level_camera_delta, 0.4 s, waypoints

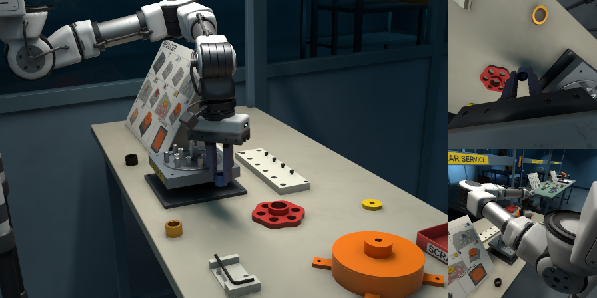R -17 394 977, 1 100 0, -91 1 41, 21. Base. Camera 490, -1 33 94, 100 3 0

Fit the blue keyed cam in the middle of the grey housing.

R470472579500551500490 B500500500
